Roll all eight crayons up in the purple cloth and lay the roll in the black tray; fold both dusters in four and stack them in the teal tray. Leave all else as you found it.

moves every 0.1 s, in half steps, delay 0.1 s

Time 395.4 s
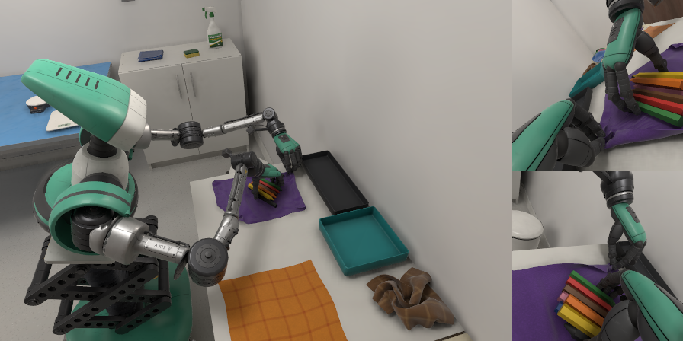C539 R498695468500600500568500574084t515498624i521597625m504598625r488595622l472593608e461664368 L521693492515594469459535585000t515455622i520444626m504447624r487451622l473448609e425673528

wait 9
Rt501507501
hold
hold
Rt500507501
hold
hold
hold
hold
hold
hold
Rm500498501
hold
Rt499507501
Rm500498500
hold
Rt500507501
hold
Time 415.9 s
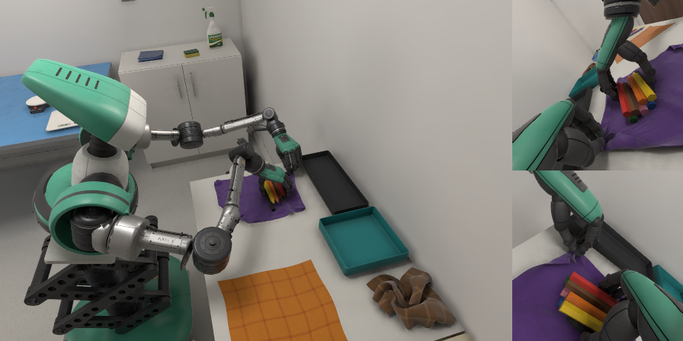C539 R506695464500600500598501521060t515509625i521584625m504584625r488586622l472586609e463663376 L521693492515594469459535585000t515455622i520444626m504447624r487451622l473448609e425673528

Rt500502499m500499500
hold
hold
R500502500t500502500i499499500
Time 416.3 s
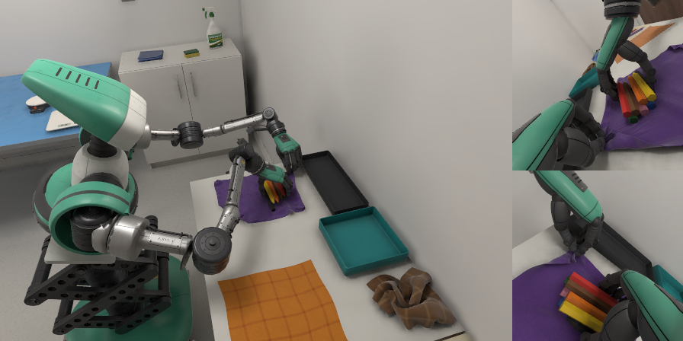C539 R506695464500600500598500521060t515509624i521584625m504584625r488584622l472586609e463663376 L521693492515594469459535585000t515455622i520444626m504447624r487451622l473448609e425673528

Rt500503500
R500504500i500498500
hold
Rt500503501
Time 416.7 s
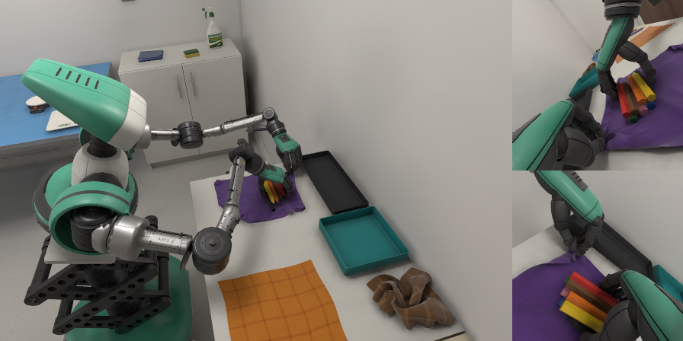C539 R506695464500600500598500521060t515509624i520584625m504584625r488584622l472586609e463663376 L521693492515594469459535585000t515455622i520444626m504447624r487451622l473448609e425673528

hold
R498500500
Ri500500501
Ri500500501
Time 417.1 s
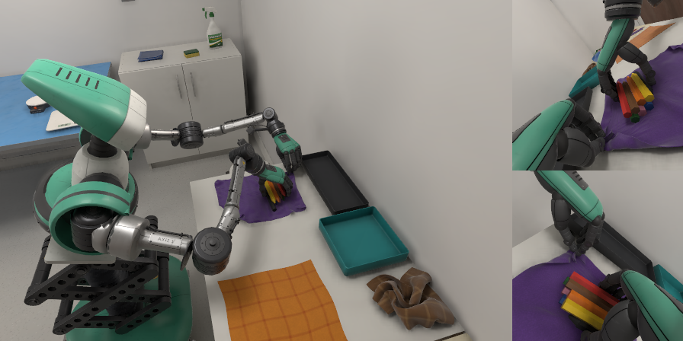C539 R506695464500600500598500521057t515511625i521583625m504583625r488584622l472586609e463663376 L521693492515594469459535585000t515455622i520444626m504447624r487451622l473448609e425673528

Ri500499500
Ri500499499
hold
Rt500494500i500506500m500507500r500506500l501502500
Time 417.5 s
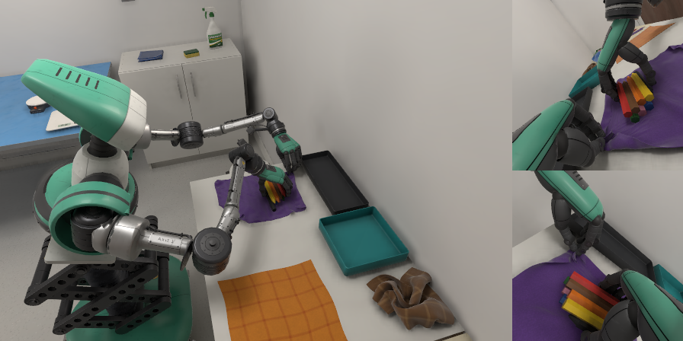C539 R506695464500600500598500521058t515511625i521583626m504584625r488584622l472586609e463663376 L521693492515594469459535585000t515455622i520444626m504447624r487451622l473448609e425673528

Rt500487500i500513500m500513500r500511500l501506499
hold
R500498500t500493500i500505500m500505500
Rt500499500l499503499
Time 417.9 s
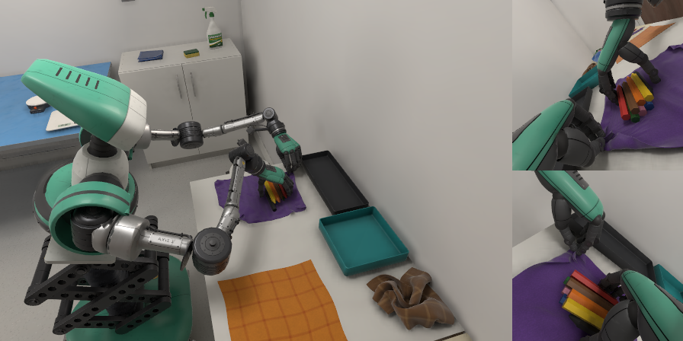C539 R506696463500600500598500521076t515502625i521593626m504593626r488592622l473591608e463663376 L521693492515594469459535585000t515455622i520444626m504447624r487451622l473448609e425673528

Rm500499500l499503499
Ri500499500m500499500
hold
hold
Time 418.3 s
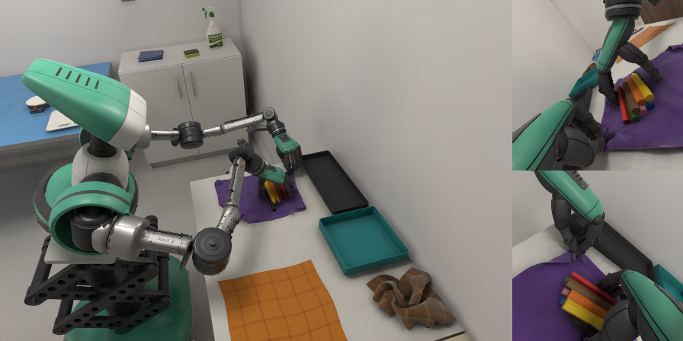C539 R506695463500600500598500521081t515499625i521595626m504595625r488595622l472595607e463663376 L521693492515594469459535585000t515455622i520444626m504447624r487451622l473448609e425673528

hold
hold
hold
Rt500495500i500505500m500505500r500505500l500504498
hold
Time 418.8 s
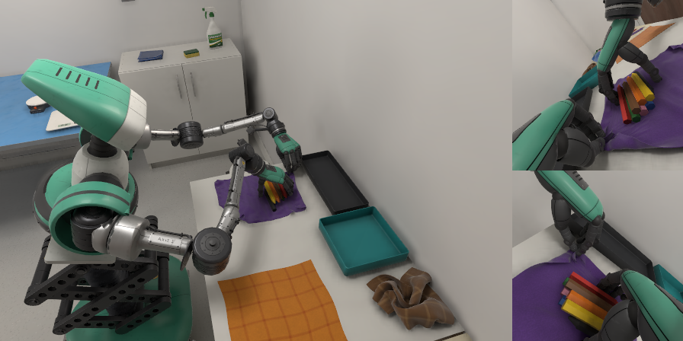C539 R506695464500600500598500521081t515499625i521594626m504595625r488595622l472595607e463663376 L521693492515594469459535585000t515455622i520444626m504447624r487451622l473448609e425673528

R500498500
hold
hold
R498498500
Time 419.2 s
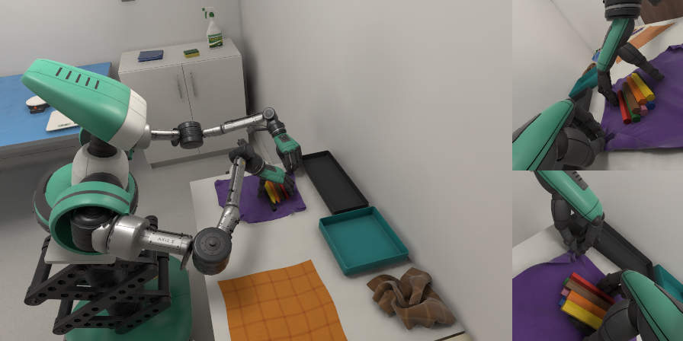C539 R506695464500600500598500521091t515494625i521600625m504599625r488600622l472599605e463663376 L521693492515594469459535585000t515455622i520444626m504447624r487451622l473448609e425673528

R498492500
R500480500
R500474500
R498472500
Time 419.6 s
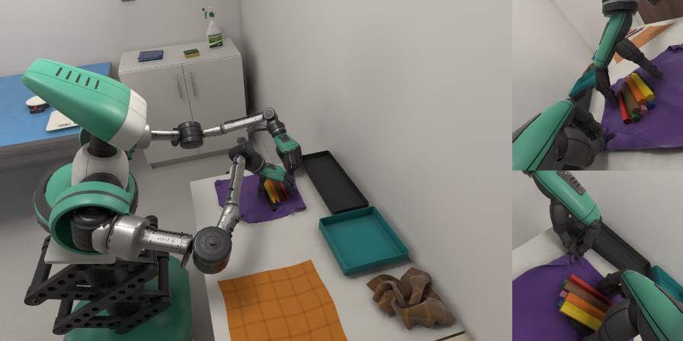C539 R506693464500600500598500521091t515494625i521600625m504599625r488600622l472599605e463662376 L521693492515594469459535585000t515455622i520444626m504447624r487451622l473448609e425673528

R498472500
R500472500
R506476491500498500500t500503500i500495500m500495500r500495500l500502499
R516484477500492500500t500509500i500489500m500489500r500490500l500498501
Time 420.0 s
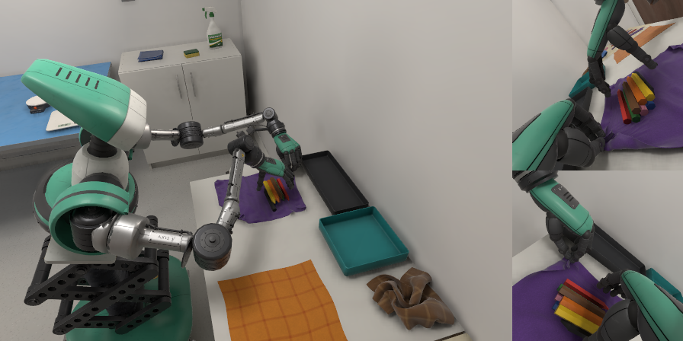C539 R506688463500600500598500521090t515494625i521600625m504599625r488600622l472599605e464660377 L521693492515594469459535585000t515455622i520444626m504447624r487451622l473448609e425673528

R522490466500488500500t500509500i500489500m500488500r500489500
R525492463500488500500t500508499i500489500m500488500r500489500l500497502e495492460
R525492463500488500500t500508499i500490500m500490500r500489500
R525492463500488500500t500509500i500496500m500495500r500495500l500496502
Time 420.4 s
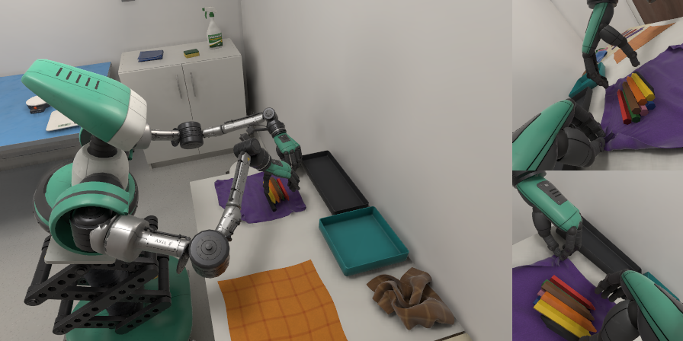C539 R511685456500600500596500530065t515505625i521585626m504585626r488586622l472598606e463659371 L521693491515594469459535585000t515455622i520444626m504447624r487451622l473448609e425673528

R523492462502488500500t500504500i500496500m500496500r500496500l500492503
R523492462500486500500t500504500l500489502
R519492472500490498500t500503500l500490501
R509496488t500501500l500493500
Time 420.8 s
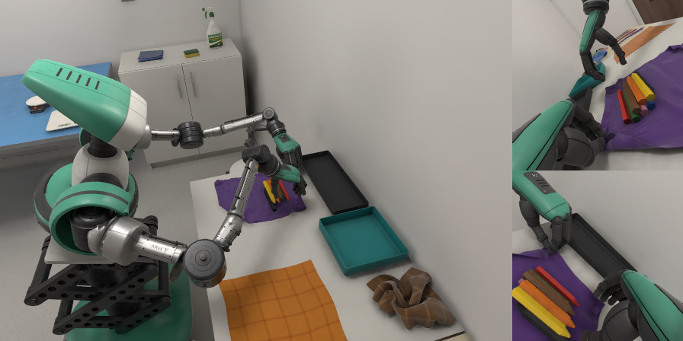C539 R515683449500600500593500538054t515511625i521580626m504580626r488581622l472589609e461658364 L521693492515594469459535585000t515455622i520444626m504447624r487451622l473448609e425673528

Rt501506499i500496499m500498499
Rt500501500i500499500m500500499
Ri500501500m500501500
hold
R502502499500502502500t500506500i500494500m500494501r500494500l500494500
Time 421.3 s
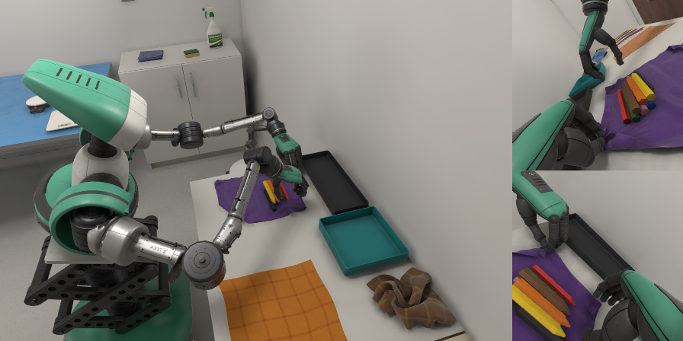C539 R517683448500600500592500539049t515515624i521578625m504579625r488580622l472582609e461658362 L521693492515594469459535585000t515455622i520444626m504447624r487451622l473448609e425673528

R509506498499504504500t500512500i500488500m500488500r500489500l500488500
R513510497499506504500t500512500i500488500m500488500r500488500l500488500
R515510497497508503500t500502500i500499500m500499500l500494500
R515510495497508503500t501506498i500497499m500498499r500495500l500497500
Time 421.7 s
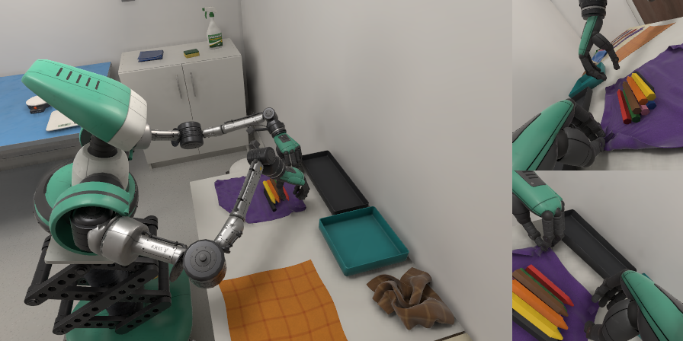C539 R519685447498600499593502536028t515525625i521567626m504568625r488569622l472570609e461658364 L521693492515594469459535585000t515455622i520444626m504447624r487451622l473448609e425673528

R515510495499508504500t500503500i500497500m500497500
R513512497499508504500t500504499i500496499m500497499
R513512497499508504500t500507498i500495499m500498499
R511512498500506502500t500499500i500500501m499500500
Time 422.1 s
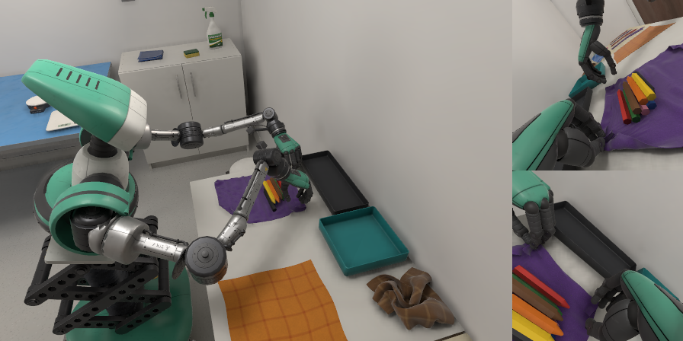C539 R522687446494600498595506530022t515529624i521565625m504566625r488566622l472568609e462658366 L521693492515594469459535585000t515455622i520444626m504447624r487451622l473448609e425673528

R509514498t500503500i500499500m500499500
R507516497t501506499i500496499m500498500
R504518499t500498501i500500499m500500501
R504520499i500503501m500500501
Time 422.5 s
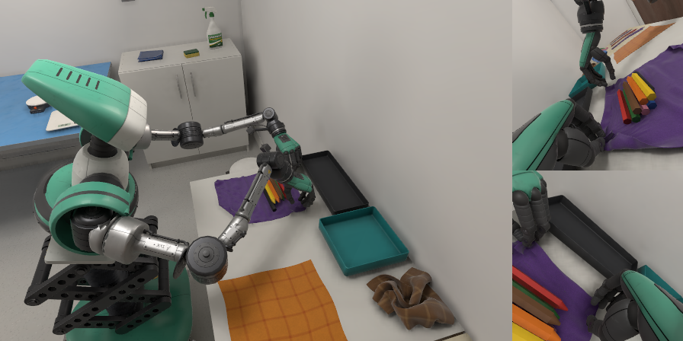C539 R524691446494600498596507528014t516534623i521562624m504565625r488565622l472568609e462660367 L521693492515594469459535585000t515455622i520444626m504447624r487451622l473448609e425673528

R502520500
R500516500500500500500
R500512500
R500508500
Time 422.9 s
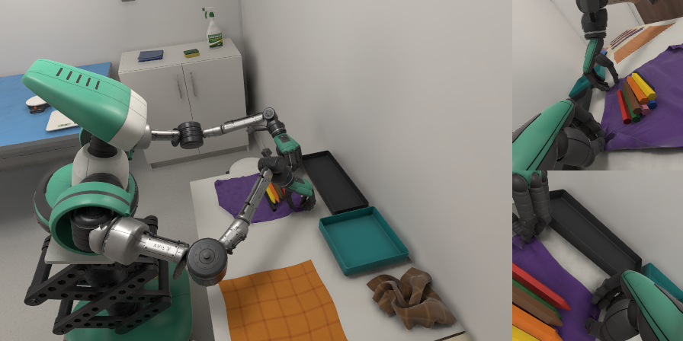C539 R524694446494600498596507528022t515528624i521566626m504566626r488565622l472568609e462661367 L521693492515594469459535585000t515455622i520444626m504447624r487451622l473448609e425673528

R498504500
hold
hold
hold
R500502500501500494500e498496491
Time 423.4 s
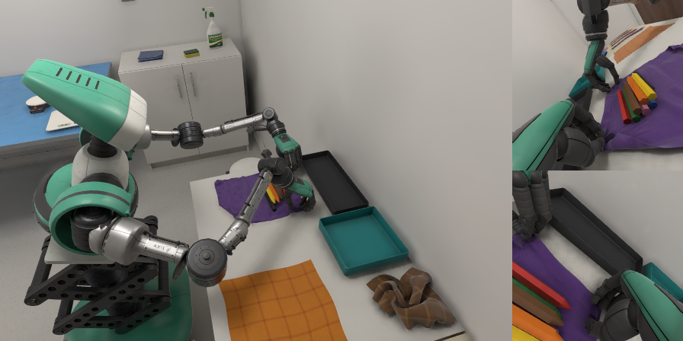C539 R524696446494600498596507528022t515528624i521566626m504565625r488565622l472568609e461662367 L521693492515594469459535585000t515455622i520444626m504447624r487451622l473448609e425673528

R500502500503500486500t500503500i500496500m500497500r500497500l500497500
R502502500t500506499i500496499m500498499r500494500l500493500
R504500501t501517495i500491497m500495498r500494500
R506500501t503526490i499487495m500493497r500495500l500495500
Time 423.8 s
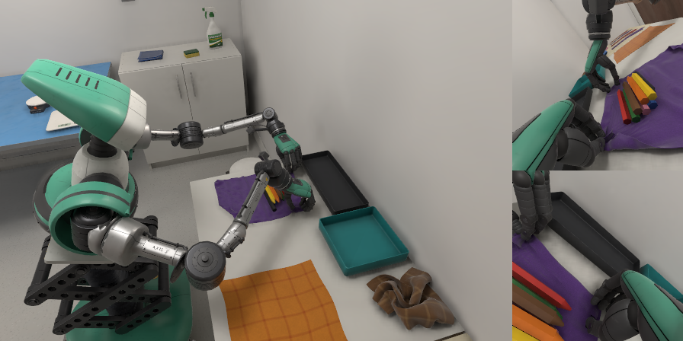C539 R525696446500600500596500528017t515531624i521563625m504563625r488563622l472565609e461662365 L521693492515594469459535585000t515455622i520444626m504447624r487451622l473448609e425673528

R506498501t503523491i499488496
R506498501t502514494m500496499l500498500
R504498501i500491497m500497500r500498499l500498500
R504498501t502511495i500489497m500497500l500497500
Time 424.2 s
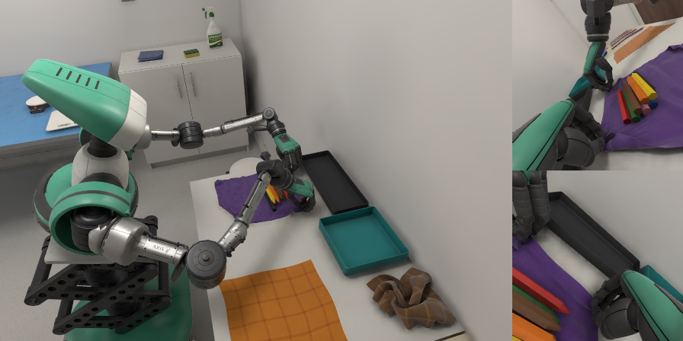C539 R526696446500600500596500528000t515548619i520557624m504557623r488558622l472560609e461662366 L521693492515594469459535585000t515455622i520444626m504447624r487451622l473448609e425673528

R504498501t503512495m501496499r500497500
Ri499488496m501496499r500497500l500497500
R500500500t503513494m500495499r500497500
Ri499488495l500498500
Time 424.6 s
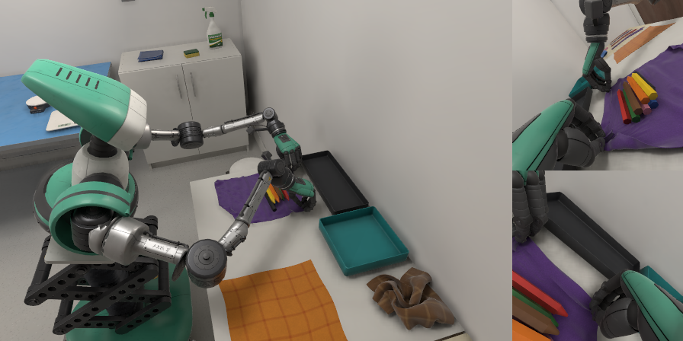C539 R527696446500600500596501528000t516548620i521556624m504556623r488555622l472557609e461662366 L521693492515594469459535585000t515455622i520444626m504447624r487451622l473448609e425673528

Rt503514493i499487495m500495498r500498500l500498500
hold
Rm501496498
Rt503513494m501495498r500499500l501499500
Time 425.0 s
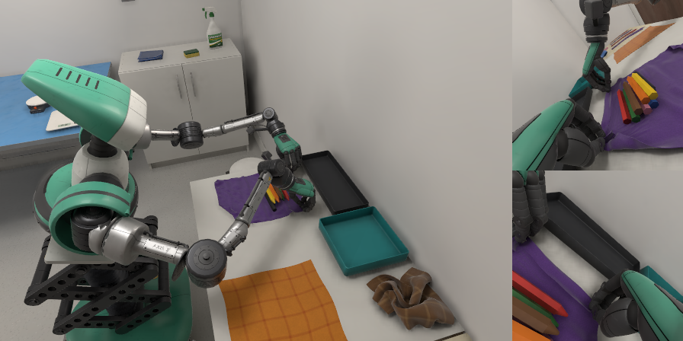C539 R527696446500600500596500528000t515550619i522555624m504554624r488552621l472554609e461662366 L521693492515594469459535585000t515455622i520444626m504447624r487451622l473448609e425673528

Ri498487495
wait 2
R500500500t503514493r500499500l500499500
Ri499486494
Rm500494498
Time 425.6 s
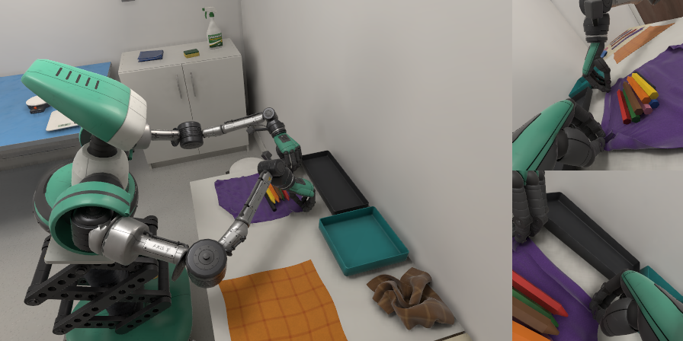C539 R527696446500600500596500528000t515550620i521555625m504554624r488551622l473553609e461662366 L521693492515594469459535585000t515455622i520444626m504447624r487451622l473448609e425673528

R500494500 L498496500502500500500
R504482499500494498500 L498490500509498504500
R507472497500490498500 L496484499515496508500
R505468495500488500500 L495480497517496508500
R503468497500488500500 L493480496515494508500
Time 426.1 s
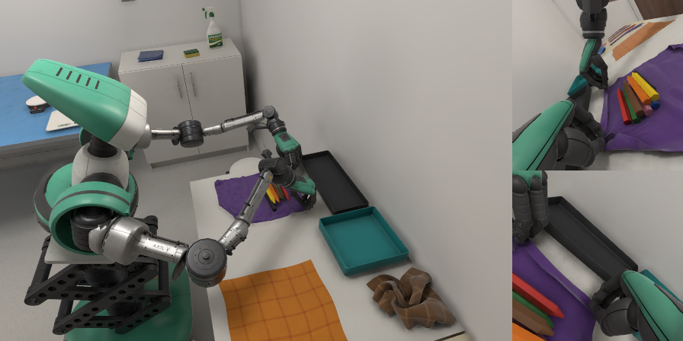C539 R528693446500600500595500532000t515550620i522555625m504554624r488551621l473553609e461661366 L520691492512596475457528586000t515455622i520444626m504447624r487451622l473448609e426671528

R501468496500490500500 L490482498513494507500
R497470495500490500500 L488484499511494505500
R496470493500490500500i498486494 L488482499509494504500
R496470493500488500500 L486482499509494506500
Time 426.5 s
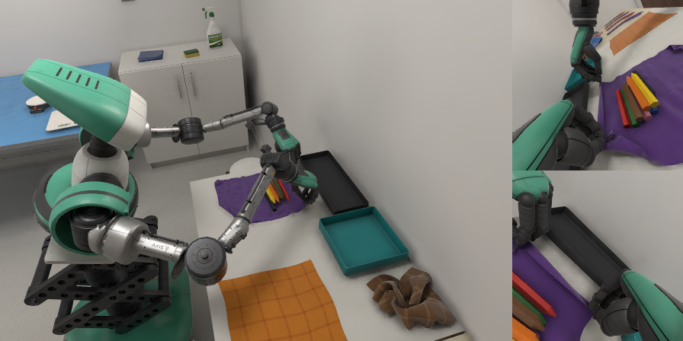C539 R528686445500600500592500540000t515550620i522555625m504554624r488551621l473553609e462658365 L518688491509598485452517586000t515455622i520444626m504447624r487451622l473448609e426669530

R496470493500488500500 L486482499509494506500
R496474493500492500500 L488484499507494504500
hold
hold
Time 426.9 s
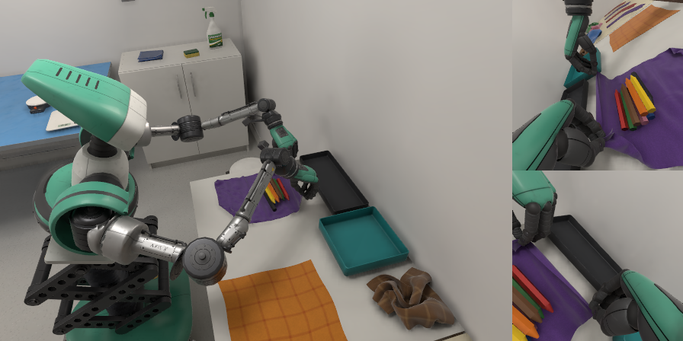C539 R527680444500600500588500547000t515550620i521555625m504554624r488551621l473553609e462656364 L515684491505599491448510585000t515455622i520444626m504446625r487451622l473448609e426667531

R500500498
R500500498500500500500
hold
hold
R491496496 L492496498502500500500
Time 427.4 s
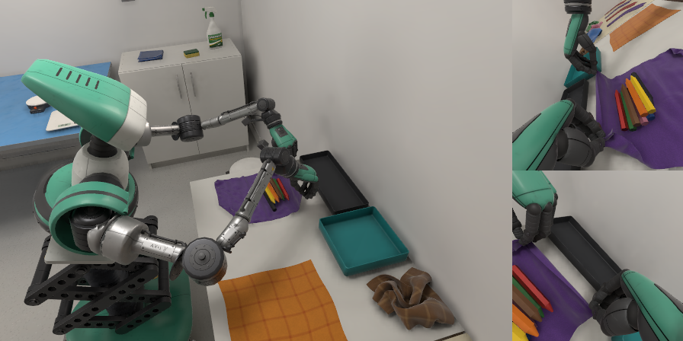C539 R527680444500600500588500548000t515550620i521555625m504554625r488551621l473553609e462656364 L515684491505600492448510585000t515455622i520444626m504446625r487451622l473448609e426667531

R481494493 L484492496503500503500
R477492493e496492483 L479490495503500503500
R477492493 L479490493
R477494493 L481492493502500500500
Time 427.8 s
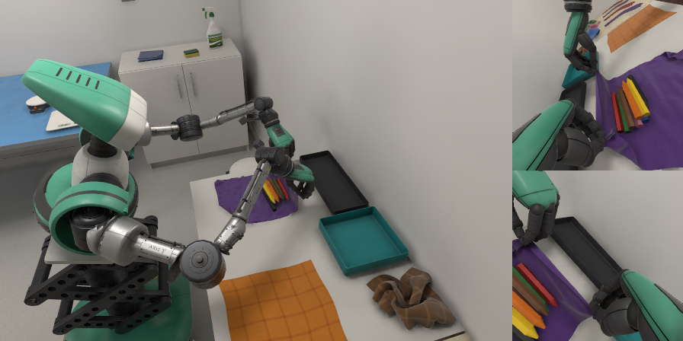C539 R524679443501600500588499547000t515550620i521555625m504554625r488551621l473553609e461656361 L512683490504600493448508585000t515455622i520444626m504446625r487451622l473448609e425668532

R475496492 L481494493504500501500e491496512
R473498492 L481498493
R473500494 L479498495
R473506494500500502500 L479502495
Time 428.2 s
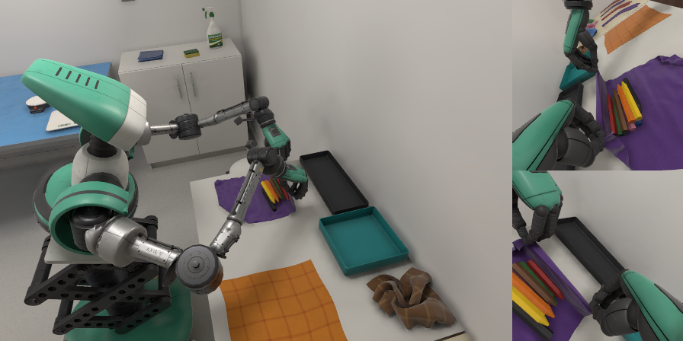C539 R518678441501600500588499547000t515550620i521555625m504554625r488551621l473553609e459655358 L508682488504600496448506585000t514455622i520444626m504446625r487451622l473448609e423668535

R475506494 L479502495
R473506492 L479502495
R473504492 L478502497
R473504494 L479502495
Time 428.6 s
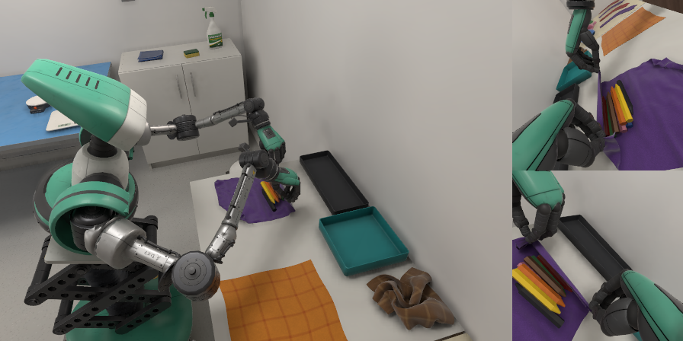C539 R512679440500600500588500547000t515550620i521555625m504554625r488551621l473553609e458656354 L503682487504600495448506585000t514455622i520444626m504446625r487451622l473448609e420670537

R475506492 L481504495
R485504494 L488502497
hold
hold
